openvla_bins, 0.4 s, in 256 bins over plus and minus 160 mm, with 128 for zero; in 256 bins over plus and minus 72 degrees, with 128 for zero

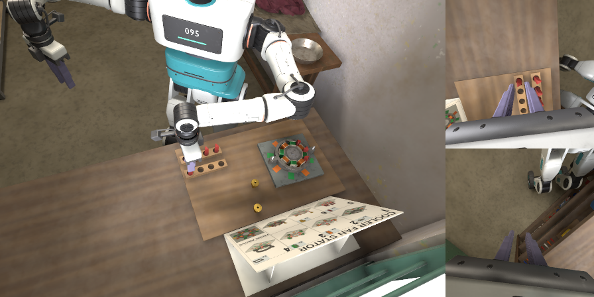R -545 -233 924, -8 51 85, 84 50 -23, 32. L -113 51 903, -7 51 86, -34 -82 46, 30. Base. Camera 900, 8 -52 -85

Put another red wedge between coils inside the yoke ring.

128 128 128 128 128 128 63 127 134 138 128 128 128 59 128 128 128
